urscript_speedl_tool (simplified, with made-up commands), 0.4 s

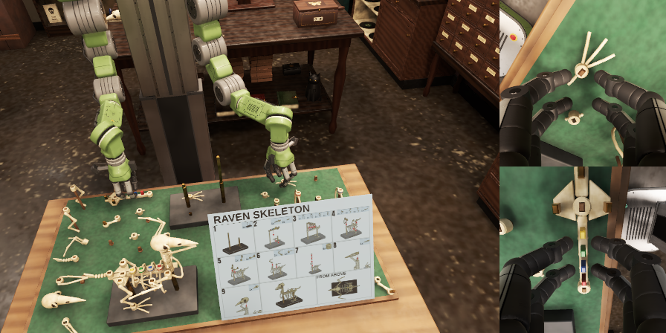R -460 927 873, 0 100 1, -13 0 99, 19, tips 18 -18 146, 18 17 146, -18 17 146, -18 -17 146. L 72 924 912, 3 100 -3, 71 -4 -70, 24, tips 18 20 147, 18 -20 146, -18 -20 146, -18 20 146. Base. Camera 979, -3 69 73, 100 4 0

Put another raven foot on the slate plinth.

right: speedl(in_tool([0.001, 0.000, 0.000, 0.00, 0.00, 0.00]), a=5)
right: rq_move(217)
right: set_thumb([0.000, 0.000, 0.000])
right: set_index([0.000, 0.000, 0.000])
right: set_middle([0.000, 0.000, 0.000])
right: set_ring([0.000, 0.000, 0.000])
left: speedl(in_tool([0.001, -0.001, 0.019, -0.02, 0.01, 0.00]), a=5)
left: rq_move(207)
left: set_thumb([0.000, 0.000, 0.000])
left: set_index([0.000, 0.000, 0.000])
left: set_middle([0.000, 0.000, 0.000])
left: set_ring([0.000, 0.000, 0.000])
set_base([0.000, 0.000, 0.000])
